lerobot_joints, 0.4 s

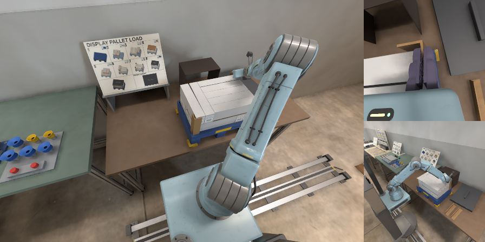R joints 46 43 4 89 70 35 61, 628 -389 263, 78 0 -62, 0 -100 0, 3. Torso joints 531. Base. Camera 11 163 770, 57 -17 -80, -29 -96 0
{"j1.pos": 45.8, "j2.pos": 43.2, "j3.pos": 4.5, "j4.pos": 89.2, "j5.pos": 70.3, "j6.pos": 35.2, "j7.pos": 61.2, "grip.pos": 4, "t1.pos": 530.8, "forward.pos": 0.0, "left.pos": 0.0, "turn_left.pos": 0.0}

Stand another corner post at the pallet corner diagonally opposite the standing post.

{"j1.pos": 45.8, "j2.pos": 43.3, "j3.pos": 4.4, "j4.pos": 89.0, "j5.pos": 70.1, "j6.pos": 35.4, "j7.pos": 61.3, "grip.pos": 18, "t1.pos": 530.8, "forward.pos": 0.0, "left.pos": 0.1, "turn_left.pos": 0.0}
